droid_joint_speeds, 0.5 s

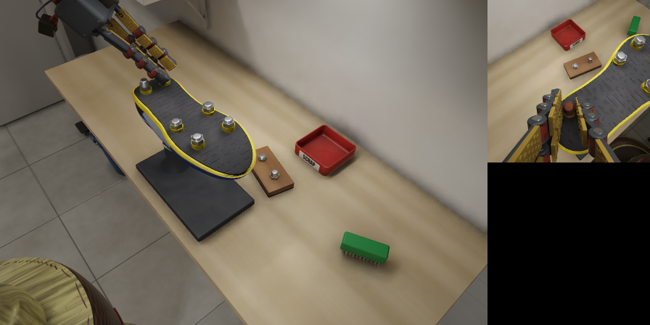R joints -39 -21 24 108 -39 62 88, 464 149 245, 50 -32 -81, -54 -84 0, 19. Torso joints 41. Camera 255 -394 632, 39 54 -75, 81 -59 -1

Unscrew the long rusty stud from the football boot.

[0.43, -0.27, -0.11, 0.35, 0.67, -0.80, -1.85, 0.91, 0.000]
